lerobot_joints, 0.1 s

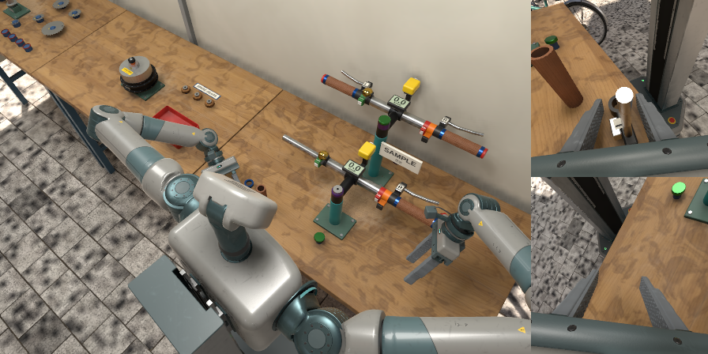R joints 118 51 -124 117 -49 79 -63, 412 -252 171, -47 19 -86, 83 43 -36, 71. L joints 90 95 -129 122 -47 58 -109, 254 332 19, -22 -79 -57, -96 27 0, 56. Torso joints 712. Base. Camera -108 -372 1279, 34 47 -82, 73 -68 -9
{"right_j1.pos": 117.6, "right_j2.pos": 51.5, "right_j3.pos": -124.5, "right_j4.pos": 116.5, "right_j5.pos": -49.5, "right_j6.pos": 79.4, "right_j7.pos": -63.0, "right_grip.pos": 56, "left_j1.pos": 90.0, "left_j2.pos": 94.5, "left_j3.pos": -128.6, "left_j4.pos": 122.3, "left_j5.pos": -47.1, "left_j6.pos": 58.3, "left_j7.pos": -109.3, "left_grip.pos": 44, "t1.pos": 711.6, "forward.pos": 0.0, "left.pos": 0.0, "turn_left.pos": 0.0}

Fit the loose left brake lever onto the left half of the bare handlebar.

{"right_j1.pos": 117.6, "right_j2.pos": 51.5, "right_j3.pos": -124.5, "right_j4.pos": 116.5, "right_j5.pos": -49.5, "right_j6.pos": 79.4, "right_j7.pos": -63.0, "right_grip.pos": 56, "left_j1.pos": 89.9, "left_j2.pos": 94.6, "left_j3.pos": -128.5, "left_j4.pos": 122.5, "left_j5.pos": -47.7, "left_j6.pos": 58.1, "left_j7.pos": -108.7, "left_grip.pos": 13, "t1.pos": 711.6, "forward.pos": 0.0, "left.pos": 0.0, "turn_left.pos": 0.0}
